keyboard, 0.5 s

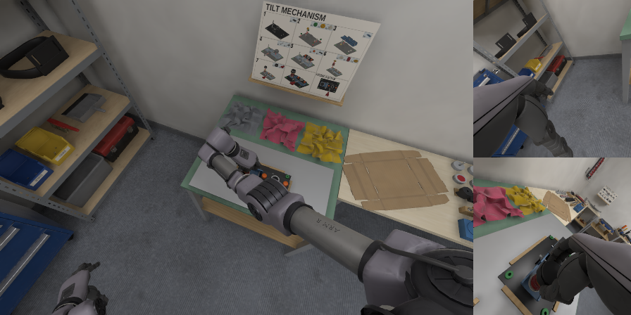R 44 797 421, 0 100 0, 99 0 -17, 45, tips 15 16 124, 23 76 125, 5 76 125, -12 42 56, -28 39 51. L -447 779 -23, 0 100 0, 58 0 -81, 96, tips 15 12 123, 26 -105 124, 5 -106 125, -16 -106 122, -40 -102 103. Base. Head -36 60. Camera 1668, 0 87 50, 100 0 0

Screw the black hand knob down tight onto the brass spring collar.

R> q7 z2 thumb -2 -12 2 index 1 8 1 middle 0 8 2 little 0 0 -1
